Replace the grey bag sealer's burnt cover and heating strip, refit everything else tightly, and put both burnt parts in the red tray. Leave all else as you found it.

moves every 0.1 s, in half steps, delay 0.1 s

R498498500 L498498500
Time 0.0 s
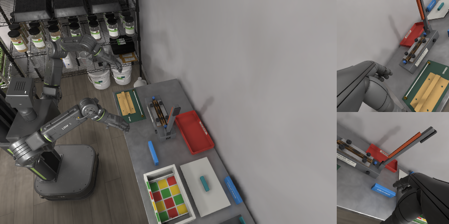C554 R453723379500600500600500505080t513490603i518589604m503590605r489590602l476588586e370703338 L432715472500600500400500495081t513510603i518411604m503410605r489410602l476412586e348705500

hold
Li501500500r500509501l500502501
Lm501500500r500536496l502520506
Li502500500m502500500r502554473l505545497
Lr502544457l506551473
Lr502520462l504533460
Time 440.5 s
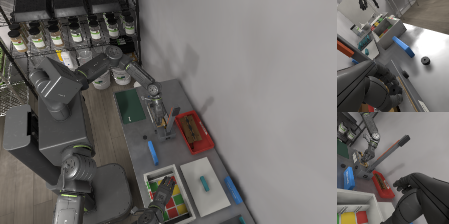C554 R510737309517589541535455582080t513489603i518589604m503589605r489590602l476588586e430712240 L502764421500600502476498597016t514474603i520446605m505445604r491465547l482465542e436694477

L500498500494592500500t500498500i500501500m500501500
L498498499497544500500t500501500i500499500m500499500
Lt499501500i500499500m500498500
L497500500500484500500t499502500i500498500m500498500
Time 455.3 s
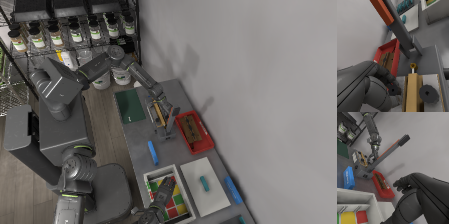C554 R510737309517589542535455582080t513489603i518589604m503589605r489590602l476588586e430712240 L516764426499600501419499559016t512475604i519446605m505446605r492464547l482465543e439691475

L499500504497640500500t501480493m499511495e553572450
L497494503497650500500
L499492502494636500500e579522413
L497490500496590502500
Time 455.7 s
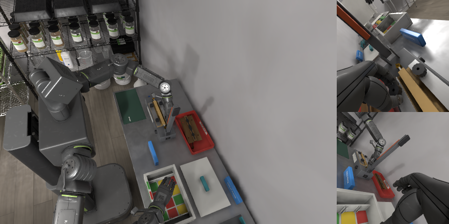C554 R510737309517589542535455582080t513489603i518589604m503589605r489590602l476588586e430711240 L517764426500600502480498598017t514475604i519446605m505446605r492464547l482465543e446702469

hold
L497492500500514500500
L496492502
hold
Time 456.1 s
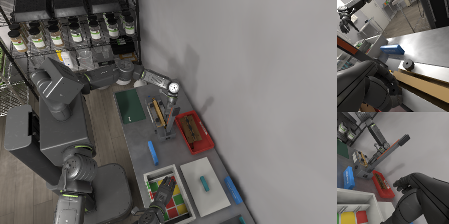C554 R510737310517589541535455582080t513489603i518589604m503589605r489590602l476588586e430712240 L517764426500600500519500598017t513475604i519446605m505446605r492464547l482465543e453703461

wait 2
L497496500t499487496i499508497m500508497
L497500500t500497499i500502499m500502499
L497500500500498500500t500501500i500499500m500499500
L497500500500490500500t500501500i500499500m500498500
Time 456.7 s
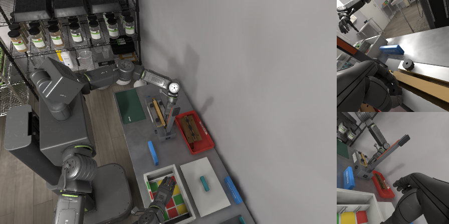C554 R510737309517589542535455582080t513489603i518589604m503589605r489590602l476588586e430712240 L517764426500600500520500598018t513476604i519446605m505446605r492464547l482465543e453703461

L496500502500450500500t500501500i500498500m500498500
L496500502501404498500t500502500i500497500m500498500e439480569
L495498503501370498500t500505500i500494500m500495500r500500501l500500501
L493498502500360497500r500500503l501502504e437434565
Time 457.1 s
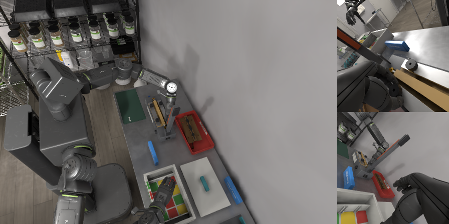C554 R510737309517589542535455582080t513489603i518589604m503589605r489590602l476588586e430712240 L517764426500600501497499600023t513478604i520443605m505443605r492464547l482465543e449703466

L496496499497374497500t499503500r500501504l500501503
L495496496495394496500r500502506l501502504
L495498496496410499500l500501503
L494500498497416500500i500501500e506446490
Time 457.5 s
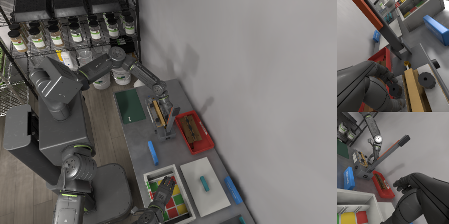C554 R510737310517589542535455582080t513489603i518589604m503589605r489590602l476588586e430711240 L517764426500600502430498571031t513482604i520438605m505439605r492465552l482466547e441691474

L493500496497412500500r500500502e497508503
L496498499498402499500l500500501e492554512
Re500504500 L500496503500386497500
L502496504501370496500t504503501
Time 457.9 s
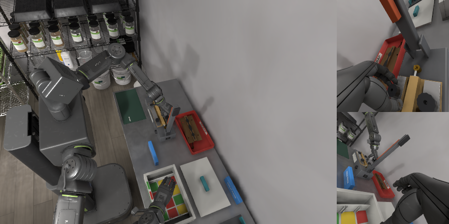C554 R510737309517589542535455582080t513489603i518589604m503589605r489590602l476588586e430711240 L516764425498600501404498529029t509480604i520439605m505439605r492466555l482467549e440687474

L500496500501374496500t504498501i500505500m500505500l501500501e549528460
L500496497501412496500t503498501i500510500m500511500
L498498499t501498501i500505500m500505500
Lt500496500i500501500m500503500
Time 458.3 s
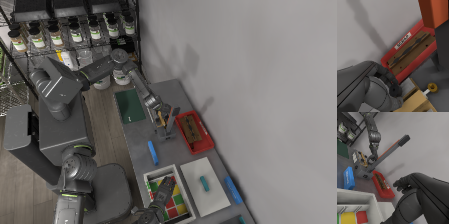C554 R510737309517589542535455582080t513489603i518589604m503589605r489590602l476588586e430712240 L516764426500600500407500463022t513478604i520443606m505443606r492466555l482467550e446693470

Lt501497499i500503499m500503498
Lt501489497i499508498m500508497r500500498l500500499
Lt502482493i499512496m500511495l500500498
Lt502479493i498513496m500512495r500500497
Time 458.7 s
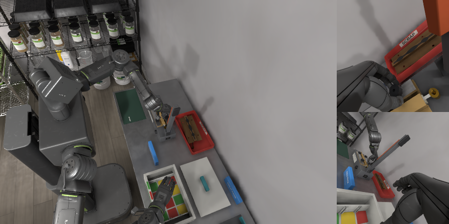C554 R510737309517589541535455582080t513489603i518589604m503589605r489590602l476588586e430712240 L516764426500600500410500457018t513476604i520446606m505446605r492466555l482467550e447693469

Lm499512495l501500498
Lt503480493r500500498l501500498
Lr500500498
Lm500511496r500500498l500500498
L497498500500502500500
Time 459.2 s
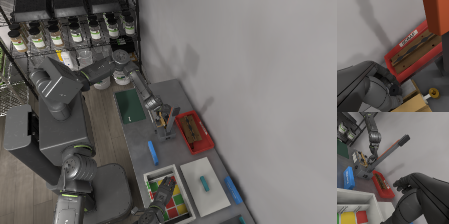C554 R510737309517589542535455582080t513489603i518589604m503589605r489590602l476588586e430712240 L516764426500600500410500457016t512475604i520446605m504447605r492466552l483467547e447693469

L497500500500536500500i498513496r500500498l500500498
L496500502499582502500e464482530
L496500502499614502500
L494500500499620502500r500499498l500499499
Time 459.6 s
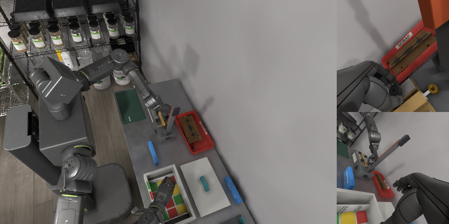C554 R510737309517589542535455582080t513489603i518589604m503589605r489590602l476588586e430712240 L516764426500600500404500474017t513475604i520446606m505447605r492466550l482467545e444692471

L494500500500612500500e488450505
L496500502498602499500e500466497
L497500503500592497500e497510503
L499500502498586499500
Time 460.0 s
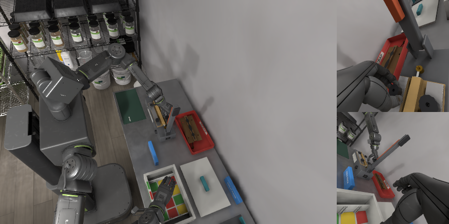C554 R510737310517589541535455582080t513489603i518589604m503589605r489590602l476588586e430712240 L516764426499600501408498539016t513475604i520446606m505446606r492465548l482466544e441686474

L497500503498592499500
L497500503499612502500t501480493r499499499l500499499
L497500503499632502500
L496500502497648500500e572558427
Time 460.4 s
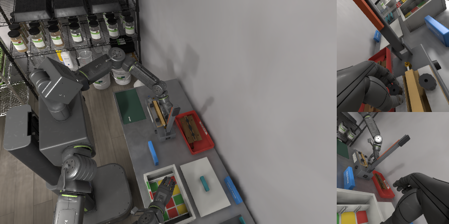C554 R510737309517589542535455582080t513489603i518589604m503589605r489590602l476588586e430712240 L517764426500600502441498581016t514475604i520446606m505447605r492465548l482466543e441696474

L496500502496638502500t500487496i499509497m500507497e583530411
L496498502496594502500t500497499i500502499m500502499
Lt500501500i500499500m500499500
L496498502500514500500t500501500i500499500m500499500
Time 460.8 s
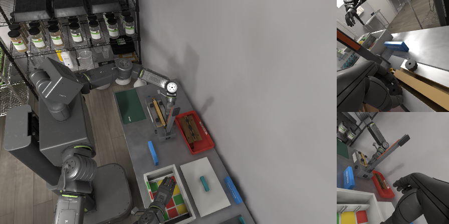C554 R510737309517589542535455582080t513489603i518589604m503589605r489590602l476588586e430712240 L517764426500600500513500599017t514476604i520445606m505447605r491464547l482465543e452703462

L496500502501488498500t500502500i500498500m500498500
L496500502501442498500t500502500i500498500m500498500e467488542
L496500502503396500500t500506500i499494500m500493500r500501502l500500501
L496498502500366500500t499505500i500495500r501503503l501502503
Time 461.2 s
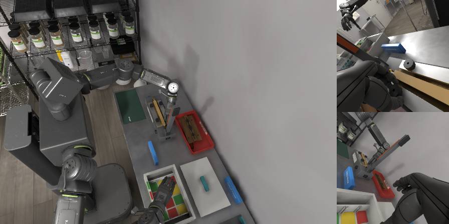C554 R510737309517589542535455582080t513489603i518589604m503589605r489590602l476588586e430712240 L517764426500600500510500599022t514478604i520443606m505444606r491464547l482465543e451703463

L494496500498360499500t499503500i500497499m501496499r500501505l500501503e438436560
L494496498497378497500l501502503
L497496495495400496500r500500503l500501504e490406505
L497498495497418497500e509406484
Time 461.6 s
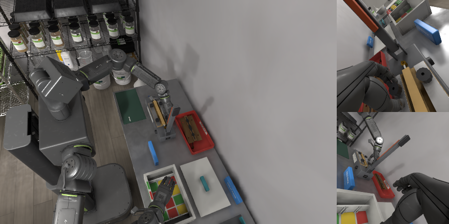C554 R510737310517589542535455582080t513489603i518589604m503589605r489590602l476588586e430711240 L516764427499600502439498579032t513483604i520438605m505438605r491466552l482467546e441694474

L495498496497422500500i500501500r500500502e509434484
L494498498497416500500r500500502l500500501e495496503
L496498499498404499500e491548513
L500496503500392497500
